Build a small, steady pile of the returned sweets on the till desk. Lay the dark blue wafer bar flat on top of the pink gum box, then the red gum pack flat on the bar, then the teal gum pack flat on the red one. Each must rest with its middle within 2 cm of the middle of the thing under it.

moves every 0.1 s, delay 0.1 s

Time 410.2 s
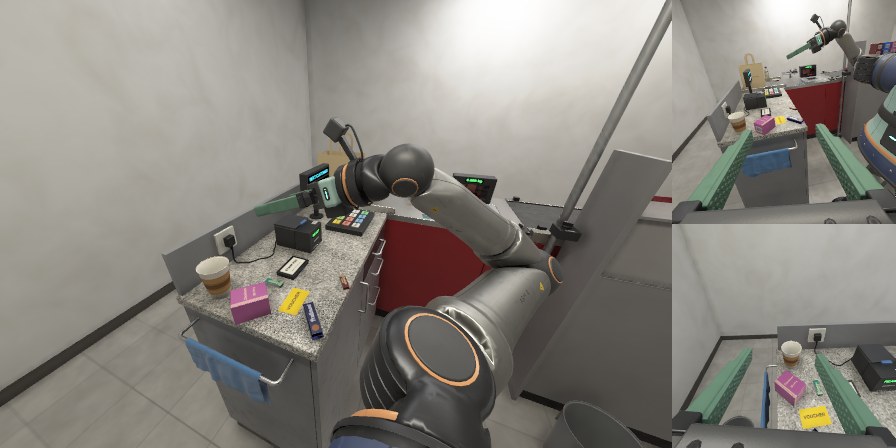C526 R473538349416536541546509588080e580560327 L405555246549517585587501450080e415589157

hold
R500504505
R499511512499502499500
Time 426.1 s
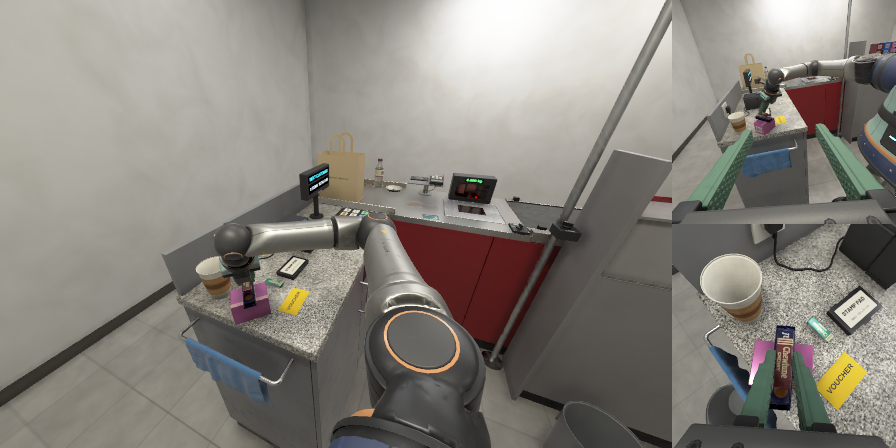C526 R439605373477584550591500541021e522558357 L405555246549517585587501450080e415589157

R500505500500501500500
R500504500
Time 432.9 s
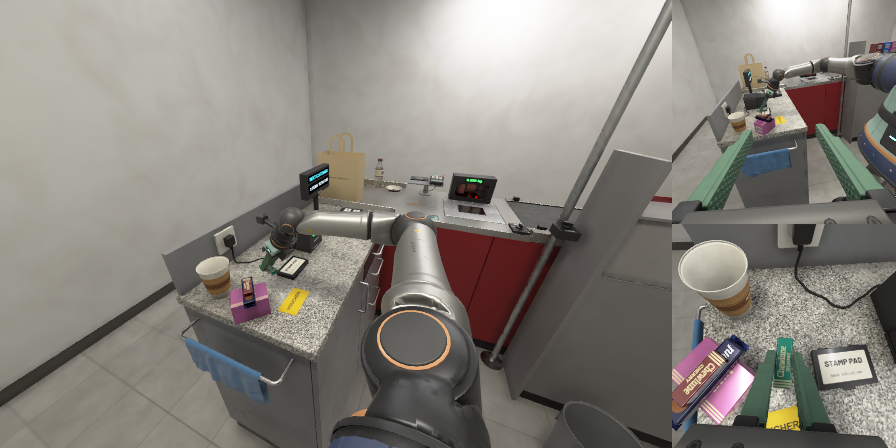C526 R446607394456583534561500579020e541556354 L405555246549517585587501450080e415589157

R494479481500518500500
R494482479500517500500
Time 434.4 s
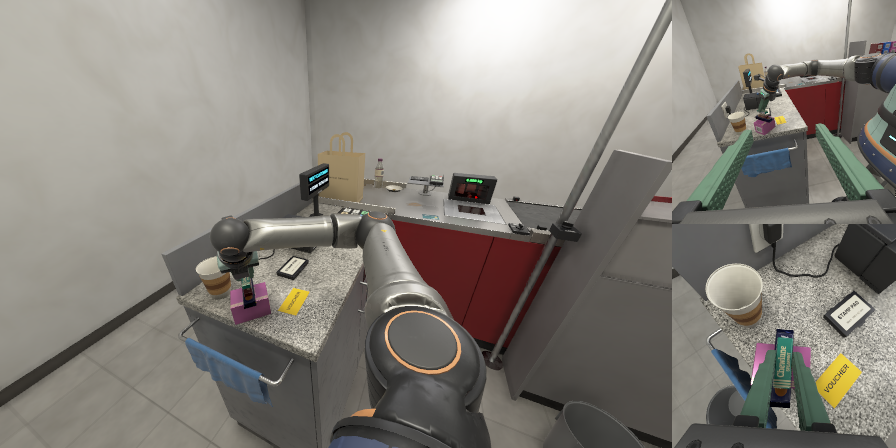C526 R439601373478583552592500540020e521558357 L405555246549517585587501450080e415589157

R500504500501500500500
R500504500
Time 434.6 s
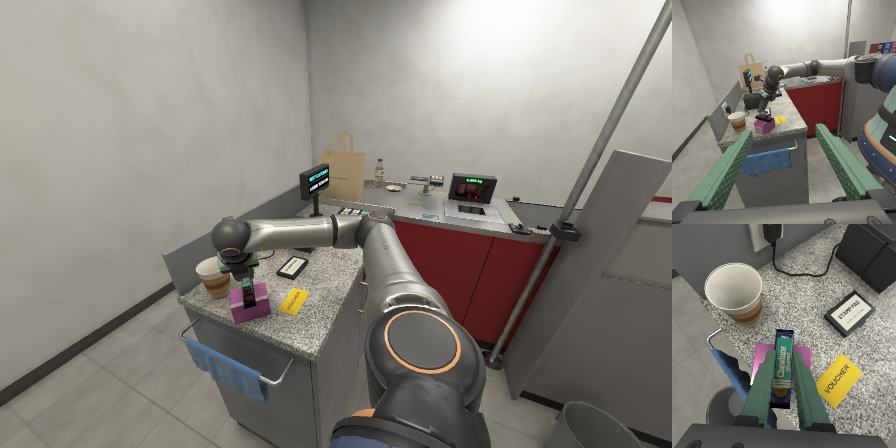C526 R439602373478582552592500540020e521558357 L405555246549517585587501450080e415589157

R500504500
R500505501
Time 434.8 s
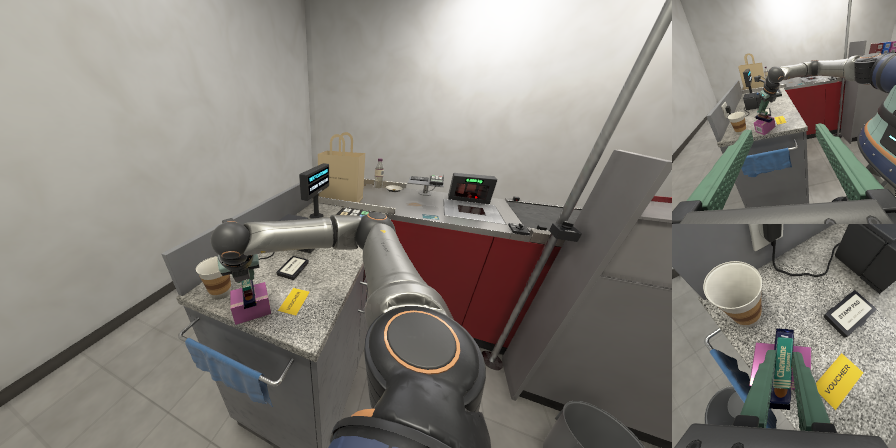C526 R439603373478582552592500540020e521558357 L405555246549517585587501450080e415589157

R500504501
R500504500
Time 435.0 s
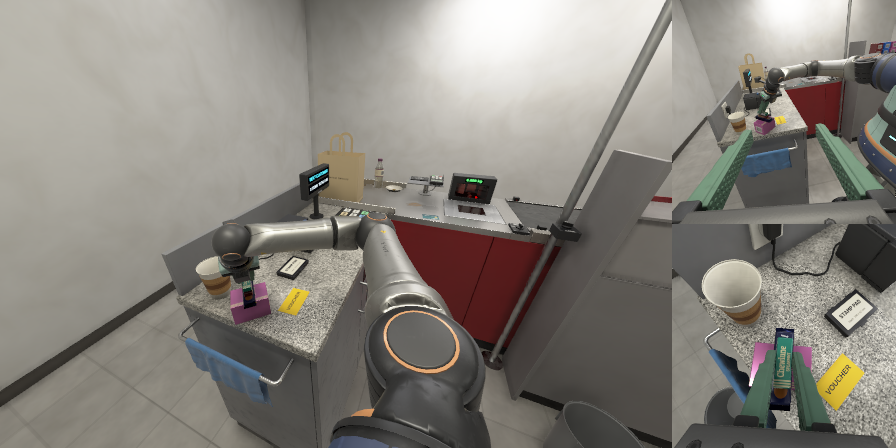C526 R439604373478582552592500540020e522558357 L405555246549517585587501450080e415589157

R500503500
R500503500
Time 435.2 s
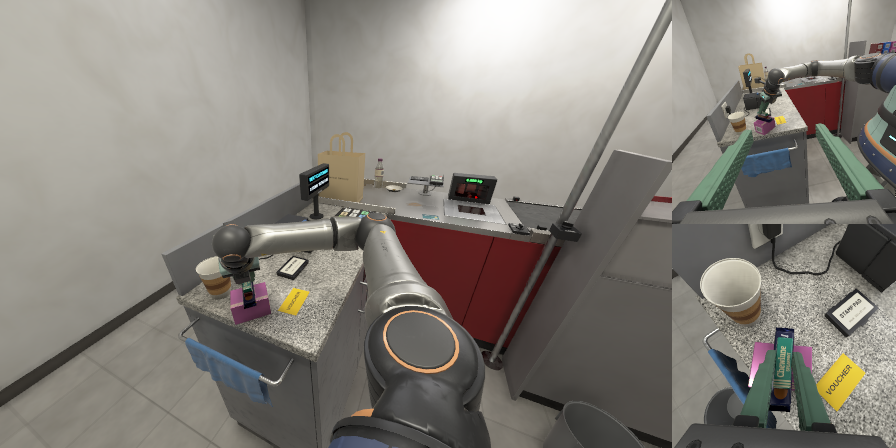C526 R439604373478582552592500540020e522559357 L405555246549517585587501450080e415589157

R500503500
R500500500
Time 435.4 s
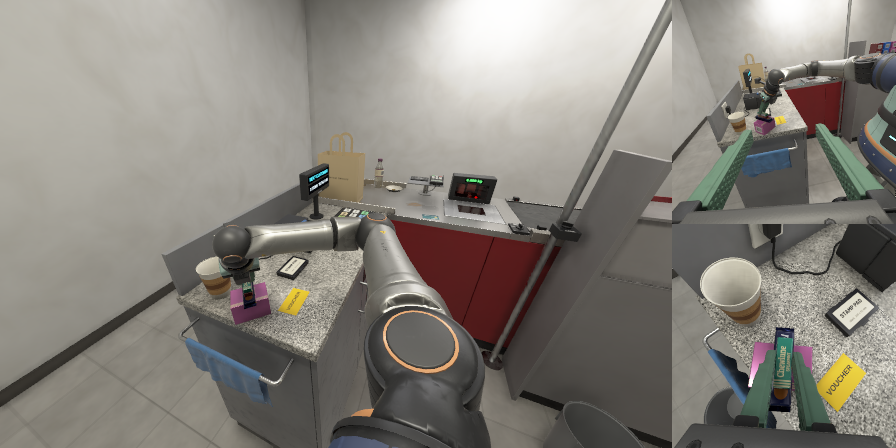C526 R439605373478582552592500540021e522559357 L405555246549517585587501450080e415589157

hold
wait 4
R500500500500500500525
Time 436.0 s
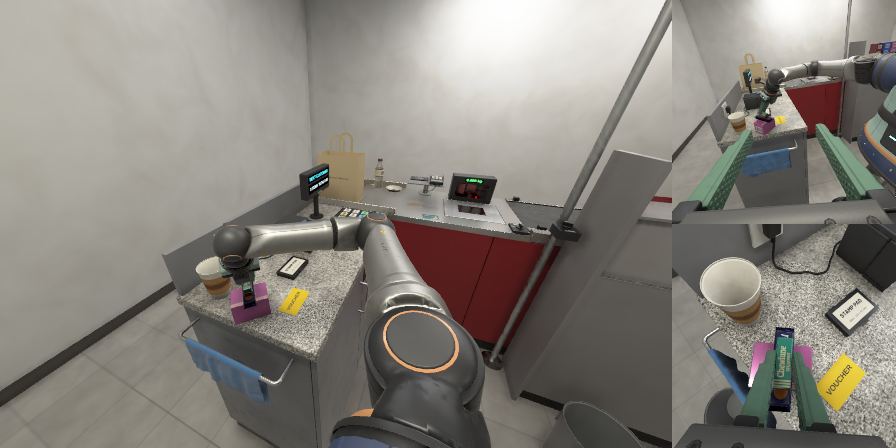C526 R439604373478582552592500540020e522559357 L405555246549517585587501450080e415589157

hold
hold
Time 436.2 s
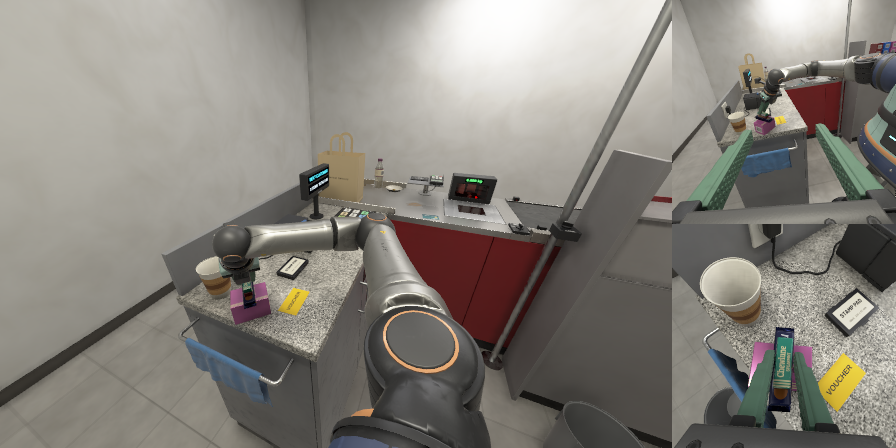C526 R439604373478582552592500540033e522559357 L405555246549517585587501450080e415589157

hold
hold
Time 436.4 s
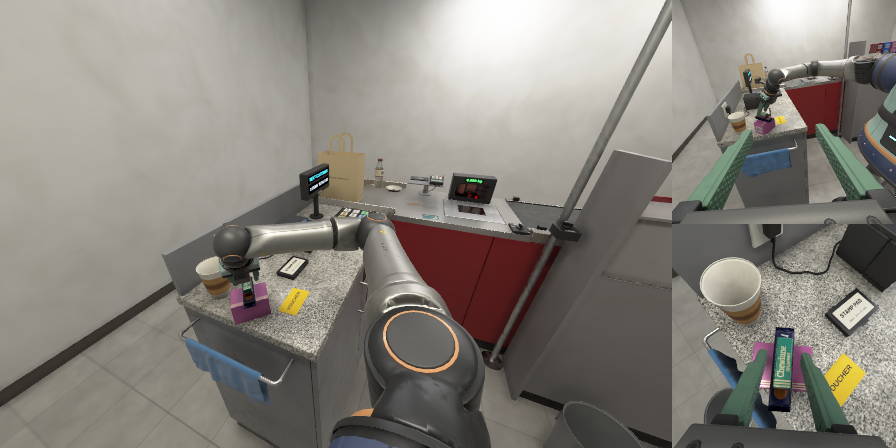C526 R439604373478582552592500540045e522559357 L405555246549517585587501450080e415589157

hold
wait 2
R501490498
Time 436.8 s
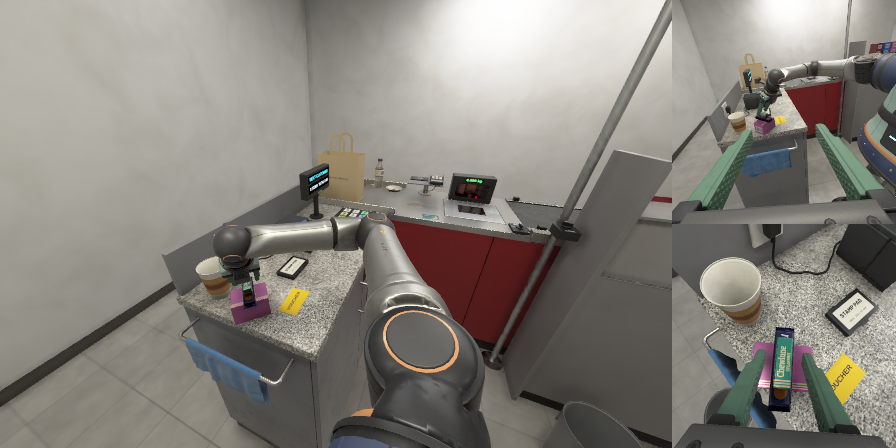C526 R439604373478582552592500540045e522559357 L405555246549517585587501450080e415589157

R503479495
R505470489
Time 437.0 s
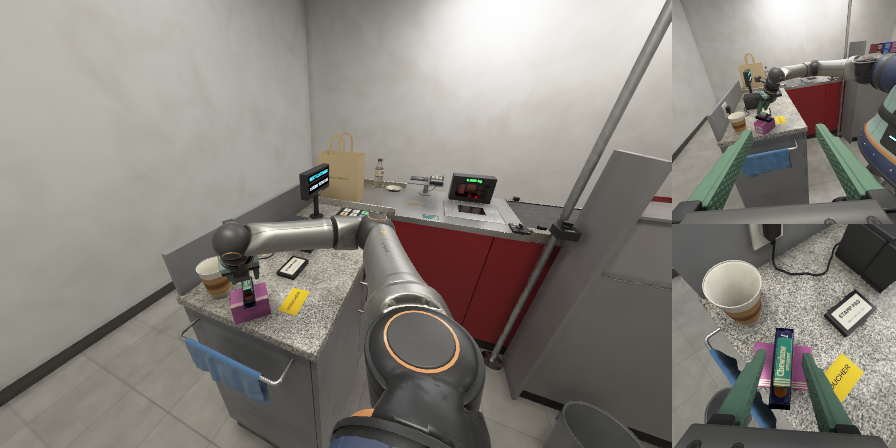C527 R439599371478582553592500539045e521559356 L403556246550517585586501449080e412590157

R507466483
R508468480
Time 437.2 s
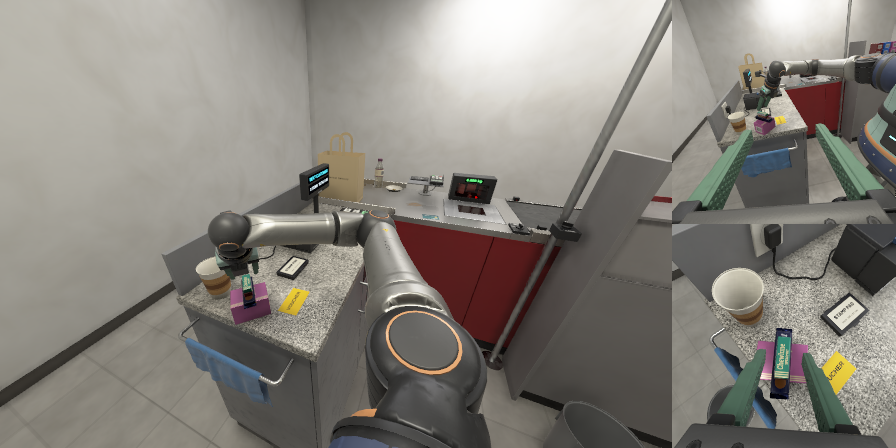C526 R441593369477582552592500540045e521556357 L405555246549517585587501450080e415589157

R509474479
R508481483
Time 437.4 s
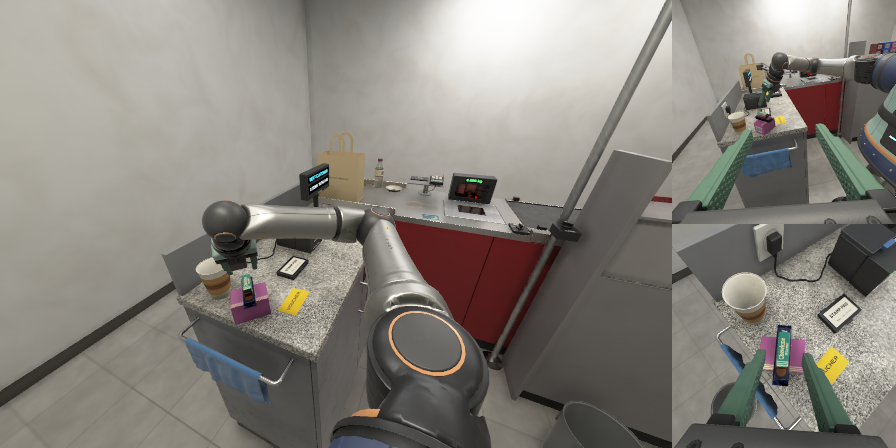C526 R443587364477582552592500540045e521555357 L405555246549517585587501450080e415589157

R505486487
R503494493
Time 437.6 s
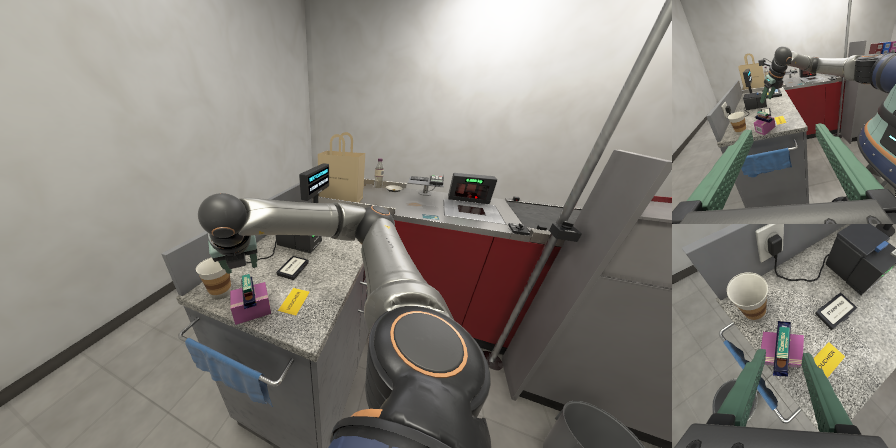C526 R444584361477582552592500540045e520554357 L405555246549517585587501450080e415589157

hold
hold
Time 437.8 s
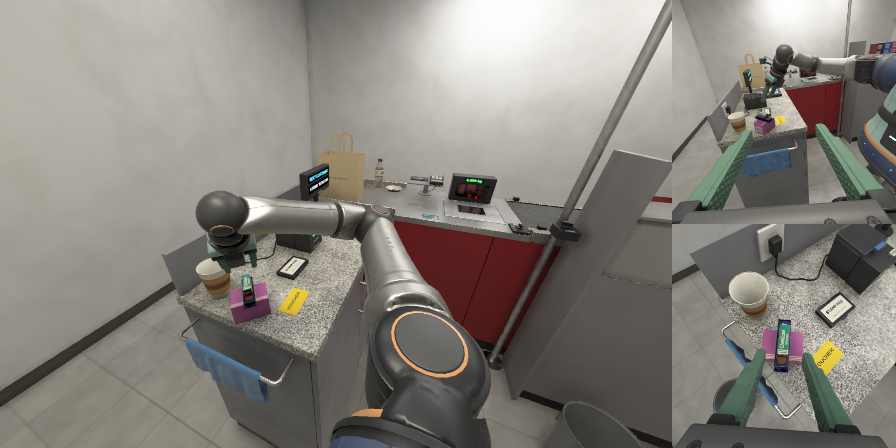C526 R444583360478582552592500540045e520554357 L405555246549517585587501450080e415589157

hold
hold
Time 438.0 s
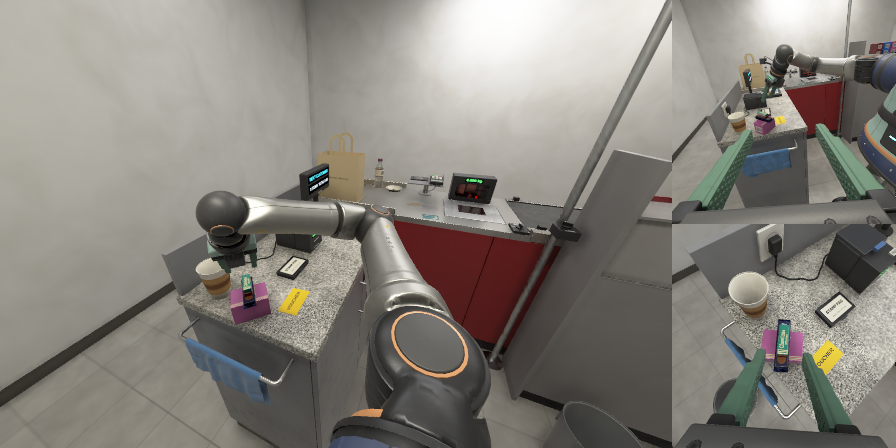C526 R444583360478582552592500540045e520554357 L405555246549517585587501450080e415589157

hold
hold
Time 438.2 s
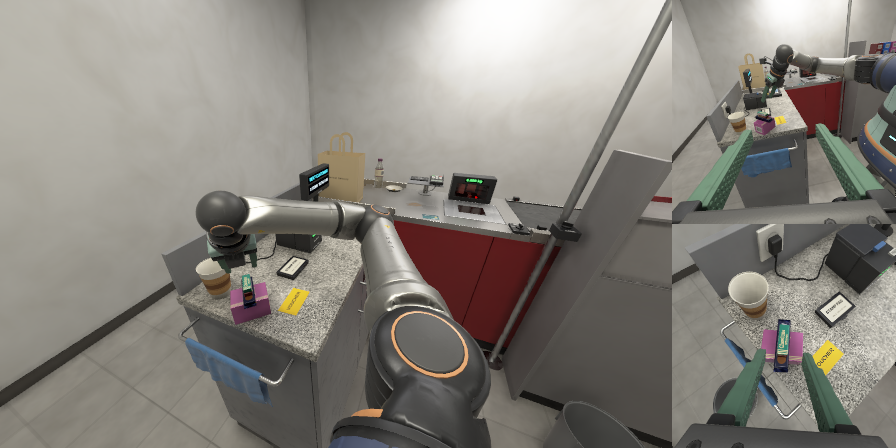C526 R444583361478582552592500540045e520554357 L405555246549517585587501450080e415589157

hold
hold
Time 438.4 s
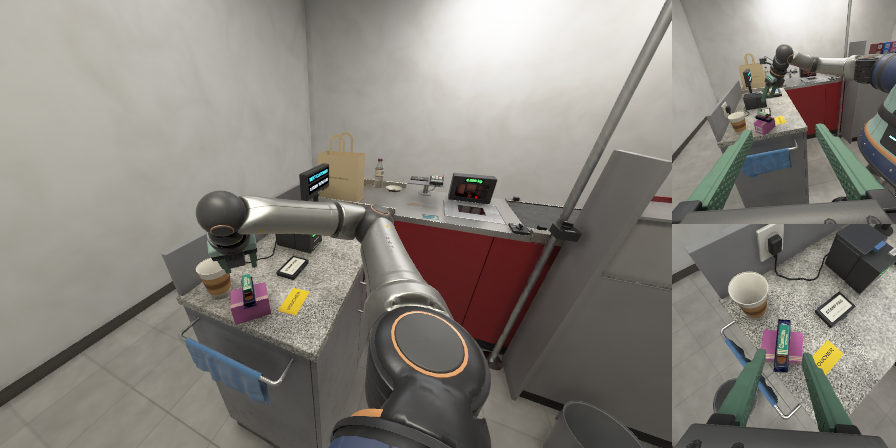C526 R444583361478582552592500540045e520554357 L405555246549517585587501450080e415589157

hold
hold
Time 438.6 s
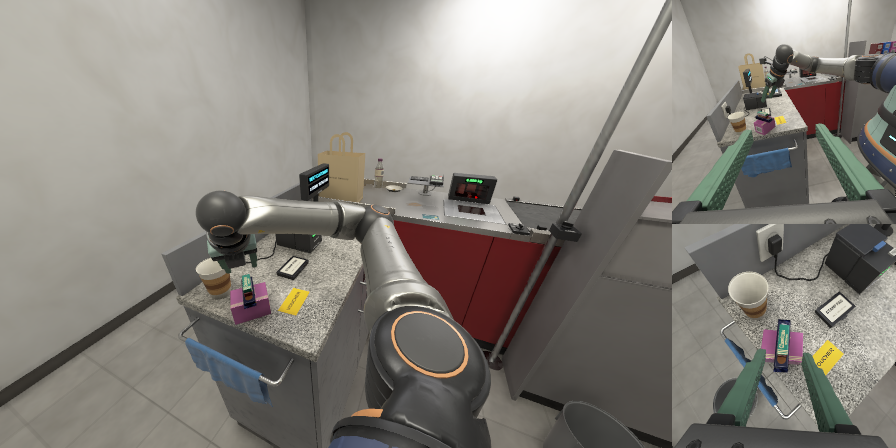C526 R444583361478582552592500540045e520554357 L405555246549517585587501450080e415589157

done
